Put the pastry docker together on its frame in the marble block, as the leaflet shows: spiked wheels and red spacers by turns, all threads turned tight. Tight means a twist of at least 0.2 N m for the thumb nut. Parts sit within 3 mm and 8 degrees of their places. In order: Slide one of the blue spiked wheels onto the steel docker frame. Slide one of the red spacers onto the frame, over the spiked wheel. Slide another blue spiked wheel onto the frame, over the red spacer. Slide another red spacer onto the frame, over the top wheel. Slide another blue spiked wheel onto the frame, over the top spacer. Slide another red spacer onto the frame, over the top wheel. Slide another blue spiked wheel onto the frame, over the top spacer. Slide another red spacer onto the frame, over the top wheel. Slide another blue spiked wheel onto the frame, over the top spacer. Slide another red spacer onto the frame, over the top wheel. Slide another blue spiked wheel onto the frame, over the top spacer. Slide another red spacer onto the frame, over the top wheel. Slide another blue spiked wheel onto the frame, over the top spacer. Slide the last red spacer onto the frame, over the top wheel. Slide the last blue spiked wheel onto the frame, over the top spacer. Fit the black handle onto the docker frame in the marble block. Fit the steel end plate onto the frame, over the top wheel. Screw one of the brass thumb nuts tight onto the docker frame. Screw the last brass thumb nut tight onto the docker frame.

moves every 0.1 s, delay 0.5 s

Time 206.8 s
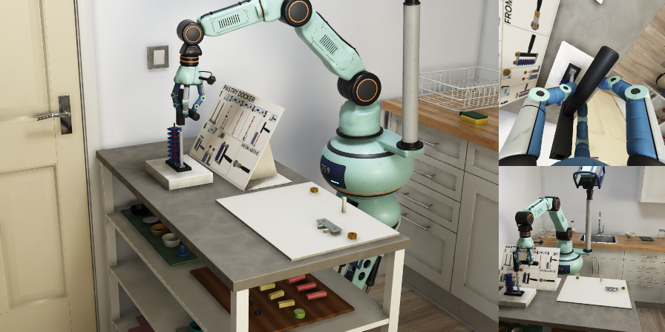C519 R452651804495600499411495455038t500483646i530517646m475515647e536574833

R500504500
R500504500
R500505500
R500505500
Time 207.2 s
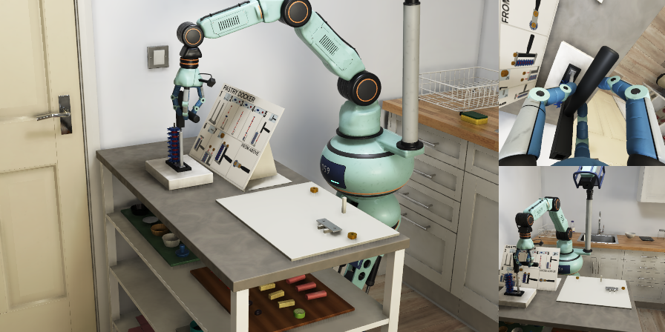C519 R452653804495600499411495455038t500483646i530517646m475515647e535574833

R500505501
R500504501
R500504500
R500503500
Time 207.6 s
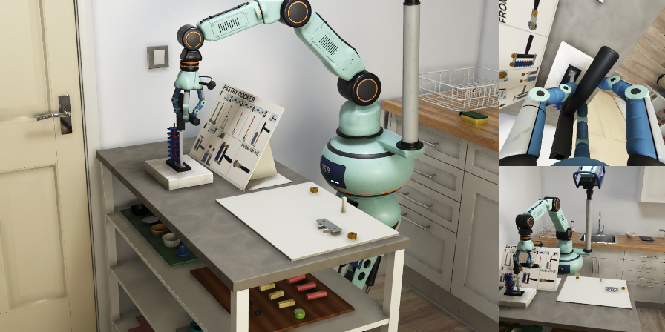C519 R452655804495600499411495455038t500483646i530517646m475515647e535575833

hold
R500500500
hold
hold
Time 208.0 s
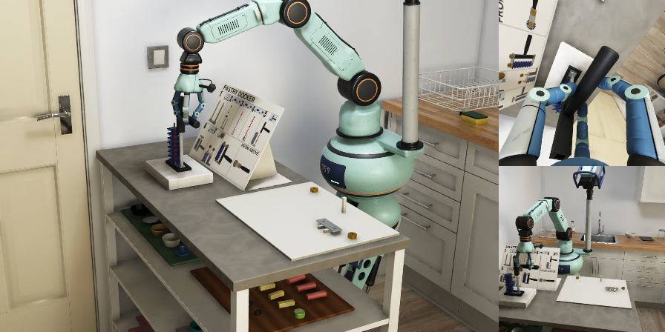C519 R452657804495600499411495455038t500483646i530517646m475515647e535575833

R500509500
R500519500
R500528500
R500532500
R501535500
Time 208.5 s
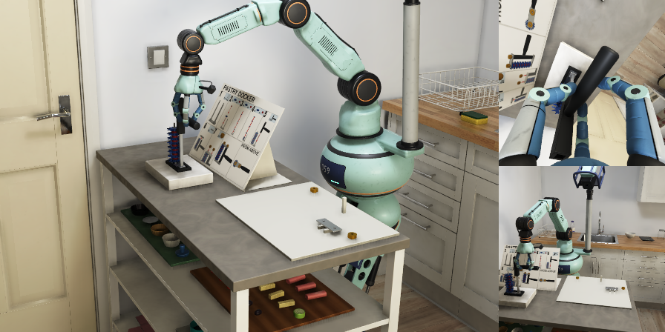C519 R452658804495600499411495455038t500483646i530517646m475515647e535575833

R501534500
R500531500
R500527500
R501519500
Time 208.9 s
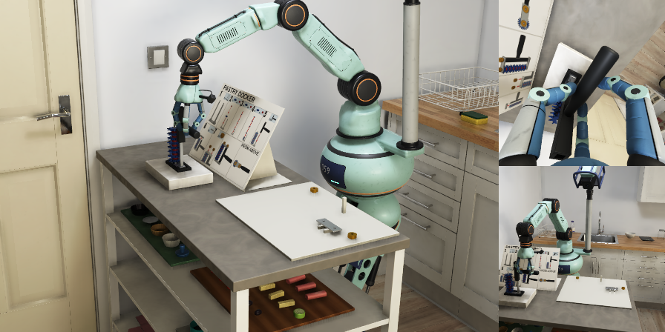C519 R452668804495600499411495455038t500483646i530517646m475516647e533577832

R501512500
R500505500
Rt500502500i499500500m500498499
R500500500t500504500m501497499
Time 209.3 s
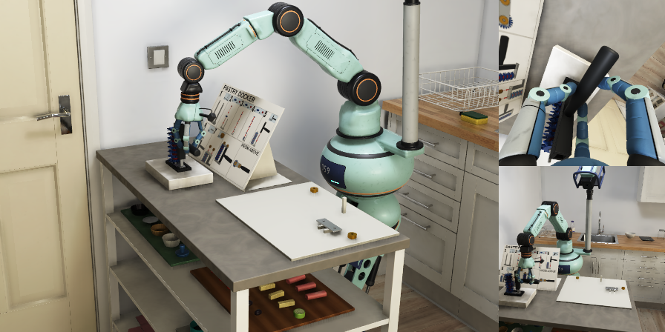C519 R452682804495600499411495455038t500483646i530517646m475516647e529582831

Rt500506500i499499501m501495499
Rt500509499i498497501m502493499
Rt500511497i498495500m503491498
Rt500506498i499496500m503495499
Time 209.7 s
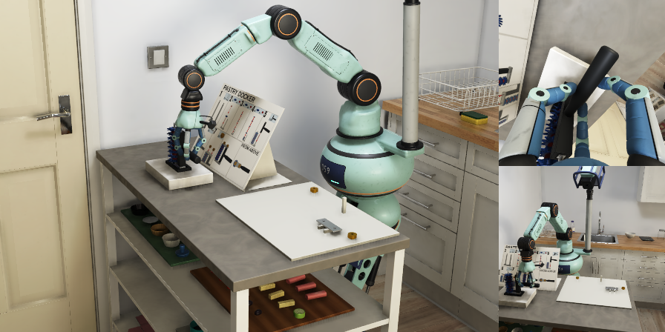C519 R452687804495600499411495455038t500483646i530517646m475516647e527584830

Rt500500499i500499499m501499499
Rt500497500i502501500m499501500
Rt500496500i504502499m497501500
Ri503502500
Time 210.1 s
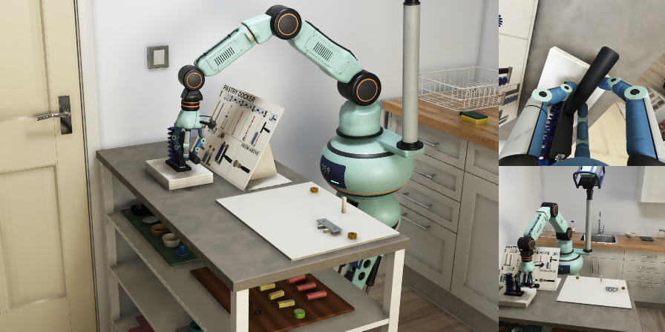C519 R452687804495600499411495455039t500483649i530519648m474517647e527584830

hold
Rt500491500i504501500m495502500
Ri503501500m495502500
Rt500490500i504501500m494502500
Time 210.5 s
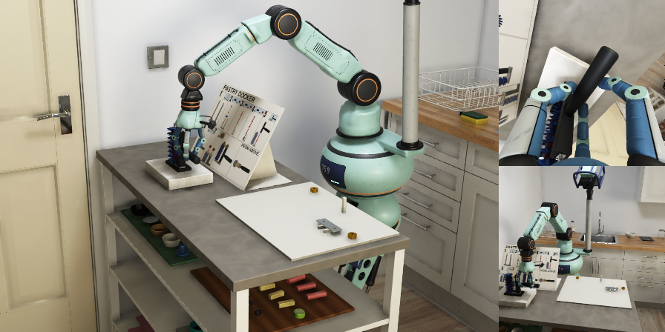C519 R452687804495600499411495455042t500481649i530520647m474518647e527584830

Rt500487500i504502500m493503500
Rt500486499i505502500m493503500
Rt500487498m494503499
Rt500491498i503501499m495502499
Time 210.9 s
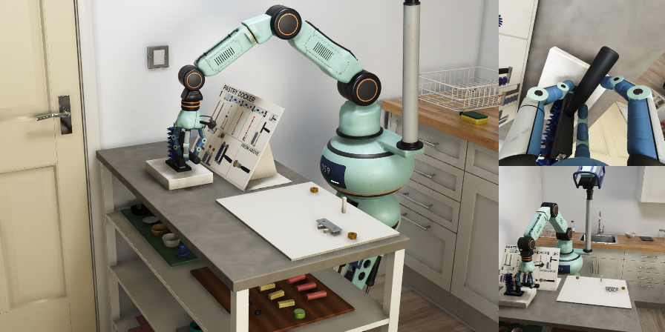C519 R452687804495600499411495455051t500475649i534521647m470519647e527584830

hold
Rt500497500
Ri501500500
Rt500499500
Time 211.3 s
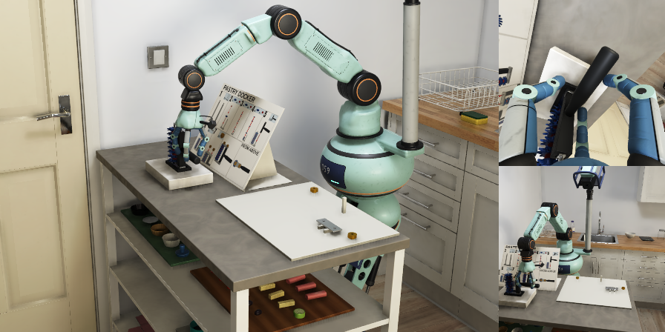C519 R452687804495600499411495455070t500460648i539523647m463522647e527584830

hold
R500496500
R500487500
R501479499
R504474497
R508473493
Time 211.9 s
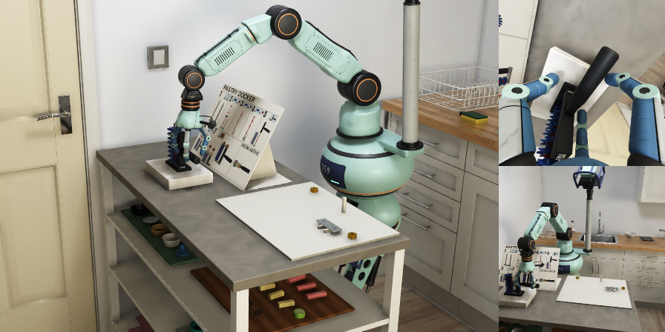C519 R452687804495600499411495455079t500452647i541524647m459524646e527584830

R514478488
R519485483
R524492478500500499500
R530499474
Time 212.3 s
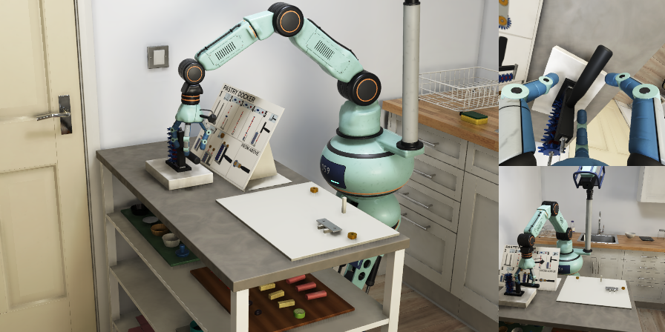C519 R452680804495600499411495455079t500452647i541524647m459524646e529582830

R534505470501499498500
R537508467
R538510466500500498500
R537510466500500498500
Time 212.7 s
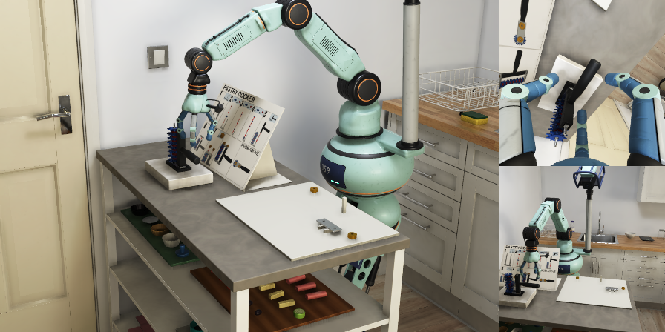C519 R459672798495600499411495455079t500452647i541524647m459524646e535576830

R538510466
R539510466500499498500
R539510466
R539511465500500498500
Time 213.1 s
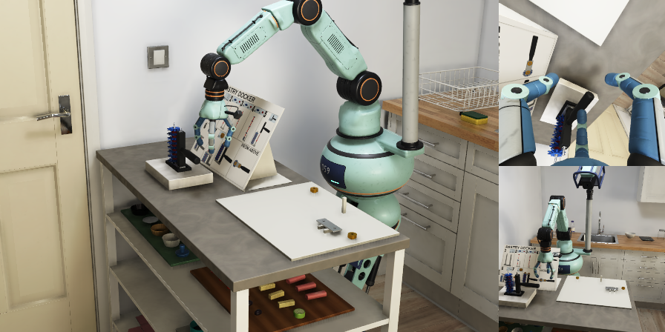C519 R475674785496600500411497454079t500452647i541524647m459524646e542572825

R538510466501500498500
R537510466501499498500
R538510466500499498500
R538510466
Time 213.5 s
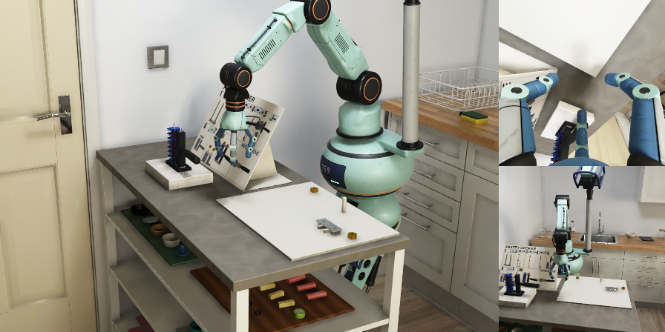C519 R492678770499600500411499454079t500452647i541524647m459524646e548570818

R539511466500500498500
R538510466
R537510466500499498500
R537510466500499498500
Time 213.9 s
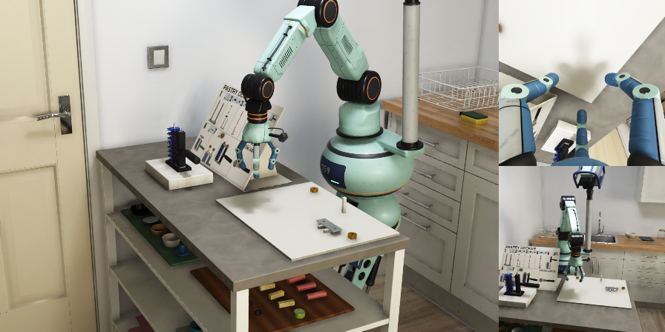C519 R509683755501600502412502453079t500452647i541524647m459524646e554572810

R539511466500500498500
R538511467500500498500
R538512466
R536513468
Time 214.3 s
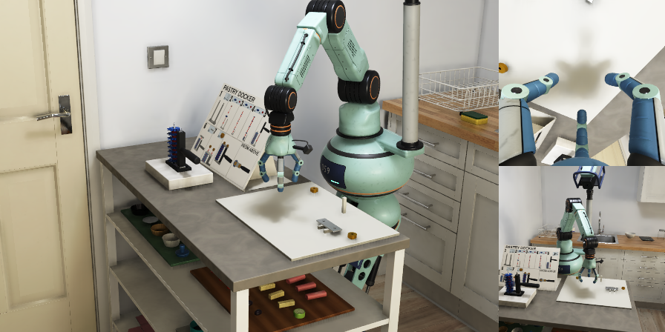C519 R527688740503600503412504453079t500452647i541524647m459524646e559575802

R532516471
R525518477499500499500
R515516487
R507512495
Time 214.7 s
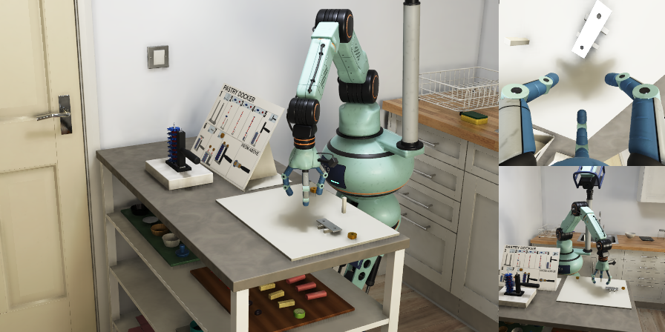C519 R544692725505600504412506452079t500452647i541524647m459524646e565581792

R502506498
R500503499
R500501500
hold
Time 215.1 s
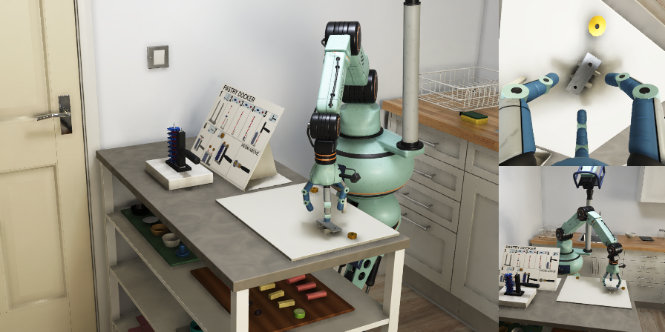C519 R557700714506600504412507452079t500452647i541524647m459524646e571589783

hold
R500507501
R500514501
R500516500
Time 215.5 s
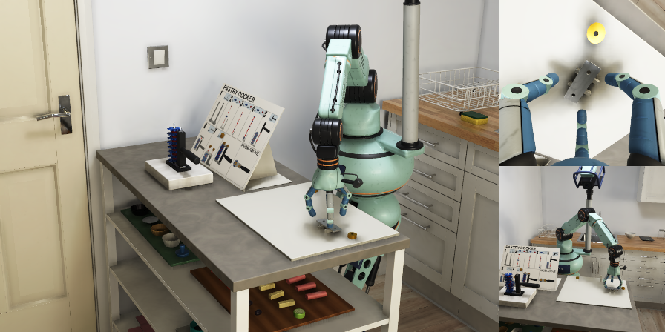C519 R558702713506600503412507452079t500452647i541524647m459524646e571591781

R500512499
R500507500
hold
hold
hold
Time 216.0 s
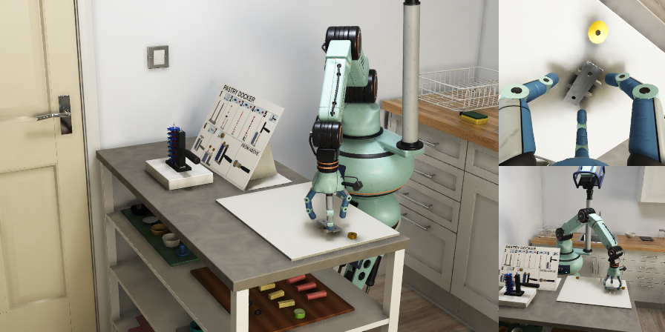C519 R558705714506600503412507452079t500452647i541524647m459524646e571592780

Rt500507501i494497500m505497500
Rt500504502
Rt500504502i494497500m505497500
Rt500504502i496498500m504498500
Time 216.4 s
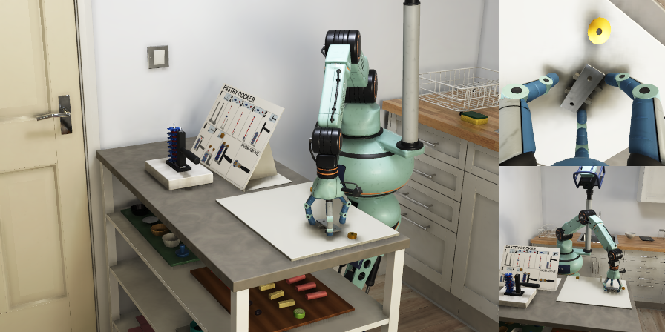C519 R558709713506600503412507452079t500452647i541524647m459524646e571594779

Rt500506501m503498500
Rt500507500i499499500
Rt500508500
Rt500508500
Rt500508500
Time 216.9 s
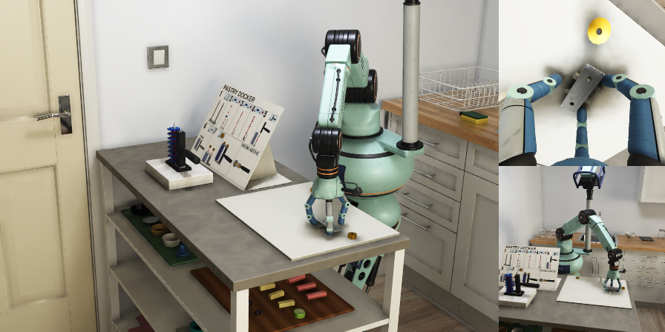C519 R558709713506600503412507452069t500457649i536521647m463521646e571594779

Rt500508499
Rt500509499
Rt500509498
Rt500508498
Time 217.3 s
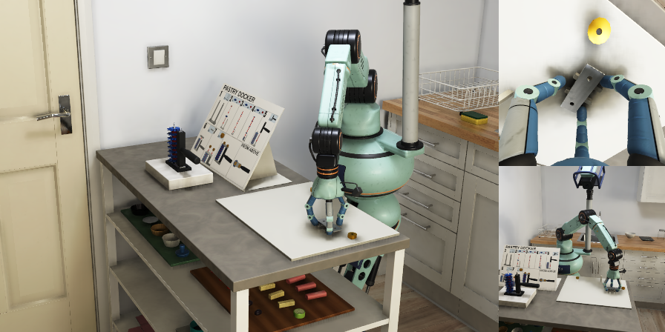C519 R558709713506600503412507452061t500464649i534520647m466520647e571594779

Rt500509498
R500499500t500509497
R498491502t500510497i499497500m500498501
R494482506t500511496i499494499m500495500
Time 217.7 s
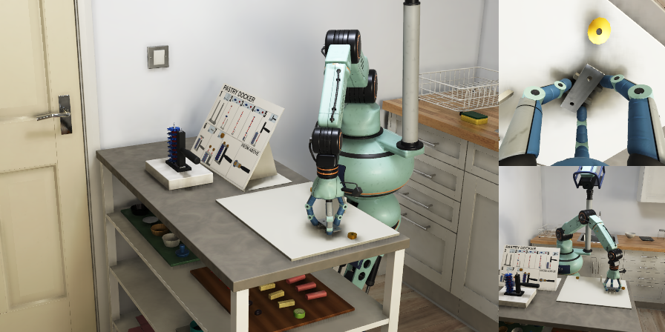C519 R558709713506600503412507452054t500474649i534520647m466520647e571594779

R486477513t500511496i499492499m501493500
R478475520i498492499m502492499
R469477528
R464481533
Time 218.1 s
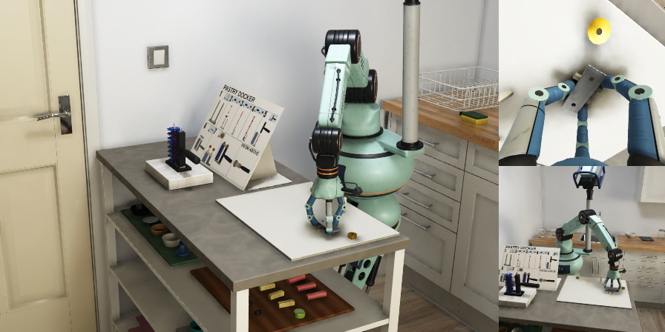C519 R558708713506600503412507452052t500479648i534522647m466522647e571594779

R463484535
R461485536
R461485535501500501500
R462486535
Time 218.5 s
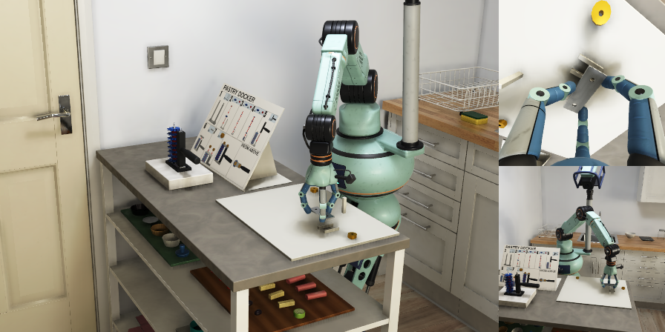C519 R552699719506600503412507452051t500481648i534522647m466522647e569587785

R462486536500500501500
R462486536
R461485536500500501500
R461486536
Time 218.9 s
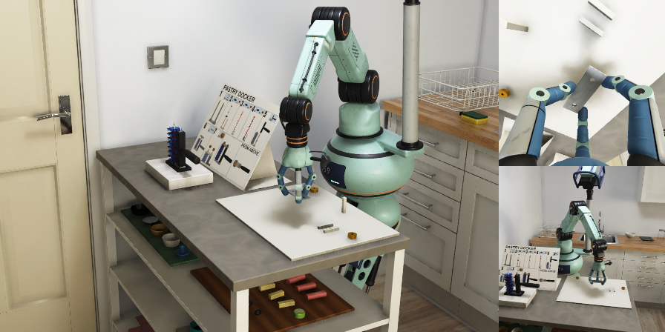C519 R535692734506600502412507452051t500481648i534522647m466522647e562579796

R462486535
R462486535501500501500
R462486535
R462486535500500501500
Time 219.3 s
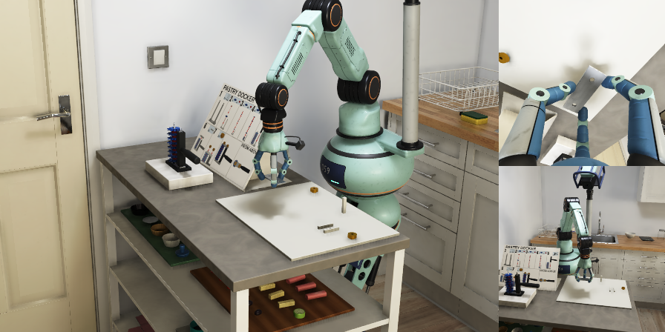C519 R518685749505600502412506452051t500481648i534522647m466522647e556573806

R461486535
R461486536500500501500
R461486536
R462486535
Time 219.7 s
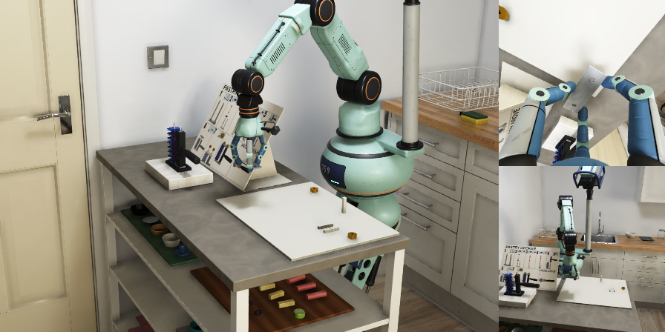C519 R501679765505600502412505452051t500481648i534522647m466522647e551571815

R462486535500500501500
R462486536
R462487536
R461486536
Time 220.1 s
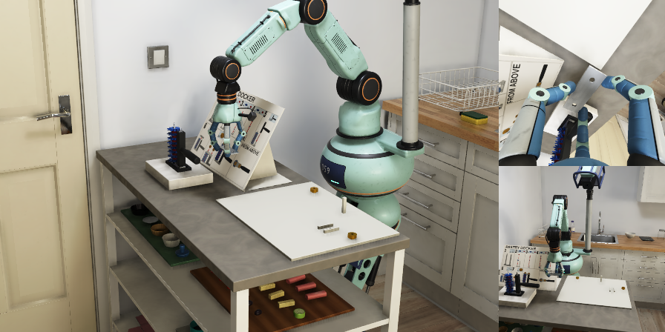C519 R483673780504600501412504452051t500481648i534522647m466522647e545571822

R461487535500500501500
R461487535
R463489534
R467493531
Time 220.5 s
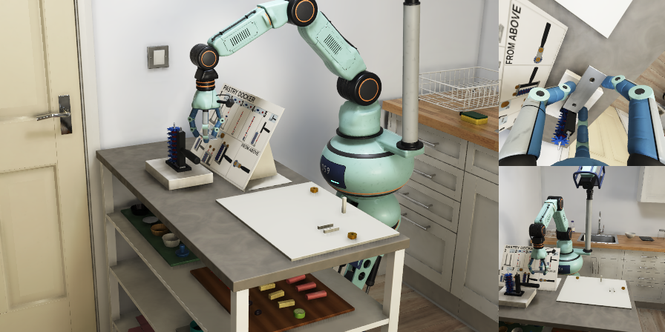C519 R466667796503600501412503452051t500481648i534522647m466522647e538574828

R476500522501500501500
R486504513
R494504505
R498502502
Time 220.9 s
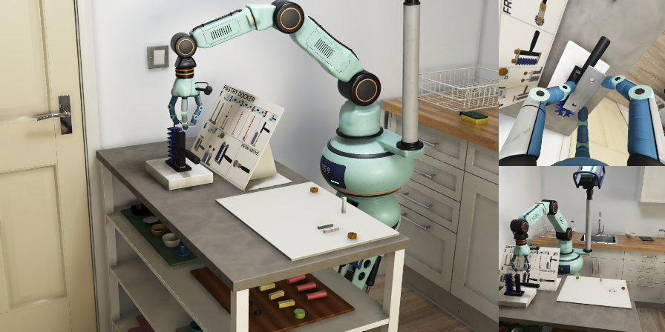C519 R449661811503600500412502452051t500481648i534522647m466522647e529581834

hold
hold
hold
hold
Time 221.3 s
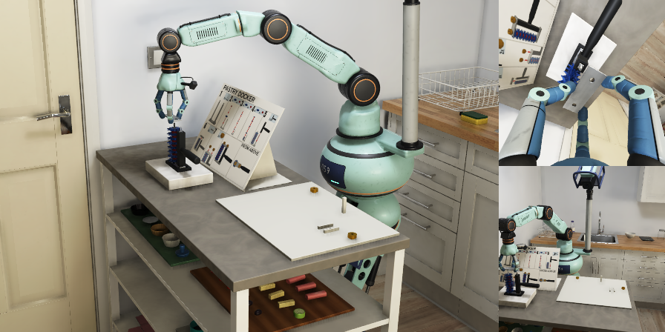C519 R438660821502600501412502452051t500481648i534522647m466522647e521589838

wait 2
R502502501
R504503502
R504503502
R503503502501501501500
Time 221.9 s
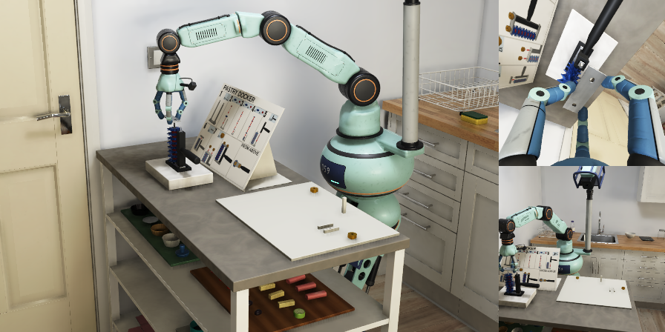C519 R437661822502600501412502452051t500481648i534522647m466522647e521590838

R504504502
R504504501
R503503501
R503503502
R503503502501500500500
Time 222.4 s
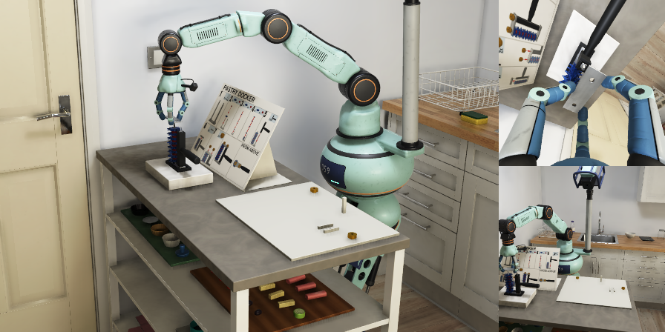C519 R438662822502600501412502452051t500481648i534522647m466522647e522588838

R503504501
R504505501
R503504501
R501504501
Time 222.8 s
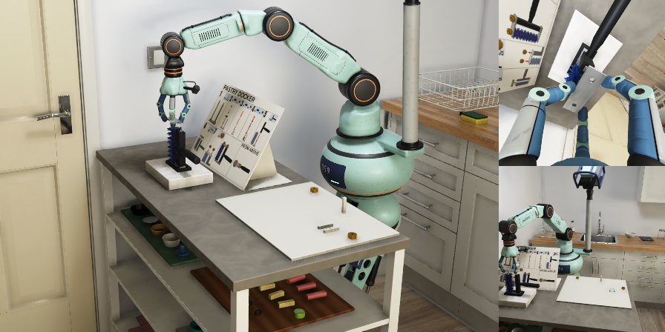C519 R440663823501600502412502453051t500481648i534522647m466522647e523586839

R500504500
R500503500
R500503500
R500504500
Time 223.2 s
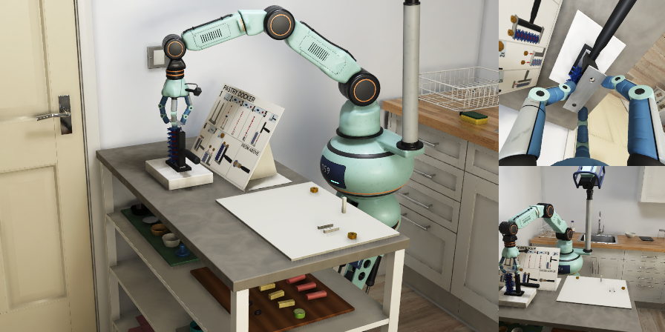C519 R441665824501600503412502453051t500481648i534522647m466522647e524585839

R500504500
R500505500
R500505500
R500505500
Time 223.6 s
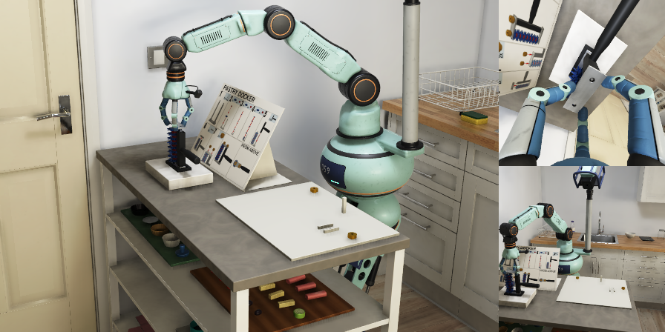C519 R441667824501600503412502453051t500481648i534522647m466522647e524585839

R500504500
hold
hold
Rt500504499i500498500m500498500
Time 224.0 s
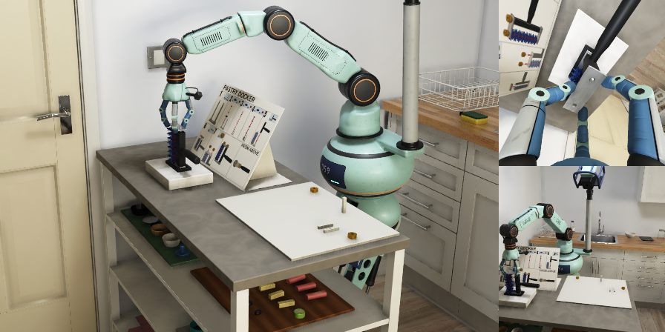C519 R441669824501600503412502453051t500481648i534522647m466522647e523586839

Rt500495502i505501502m495501501
Rt500476505i517508503m483508503
Rt500455503i529514502m472514502
Rt500449498i531517498m469517498
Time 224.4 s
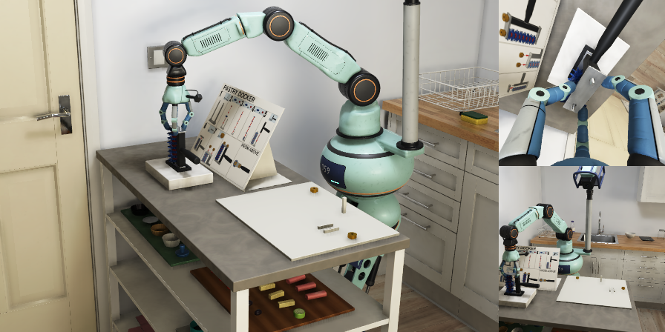C519 R441670824501600503412502453051t500481648i534522647m466522647e523586839

Rt500460494i522512496m478512496
hold
Rt500490497
hold
Rt500499499
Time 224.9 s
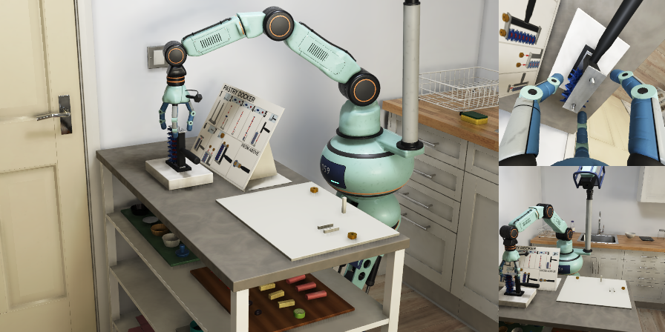C519 R441671824501600503412502453102t500449653i555532650m446532650e523586839

R500499500t500506500i494497500m505497500
R501490500t500513500i489494500m511494500
R502480500t500512500i489494500m510494500
R505473498t500510500i490494500m510494500
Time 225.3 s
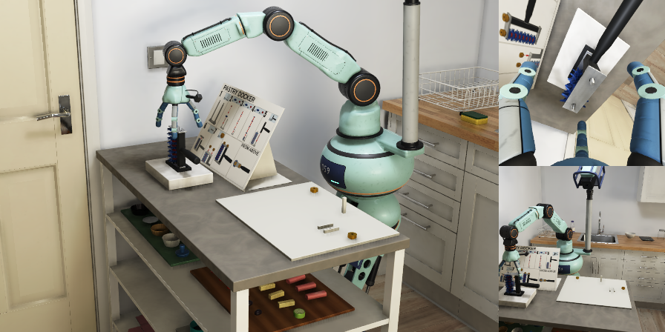C519 R441670824501600503412502453142t500418647i570540646m430540647e523586839

R510470496500499500500t500506500i490494500m510494500
R517471493500496500500t500505500i490494500m510494500
R524476491500492500500t500505500i490494500m510494500
R530481489500482500500t500507500i490494500m510494500
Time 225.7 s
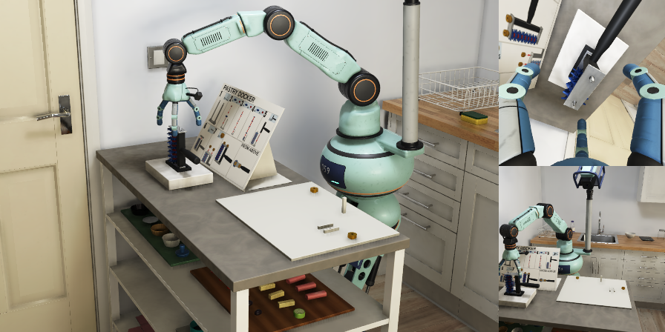C519 R442667824501600503412502453129t500427647i563536647m437536647e523585839

R535486488500473499500t500508500i489494500m510494500
R537490487500467499500t500509500i490494500m510494500
R537493487500464499500t500509500i490494500m510494500
R537494486500463499500t500509500i490494500m511494500
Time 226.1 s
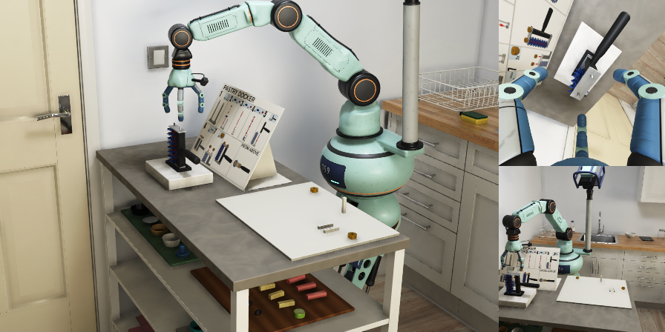C519 R447655822500600503414502449106t500435647i551529647m449530647e529579839

R537495487500463499500t500508500i490494500m511494500
R537495487499463499500t500511500i489494500m511494500
R537495487499462499500t500512500i490495500m510494500
R536495487500463499500t500512500i495498500m505497500
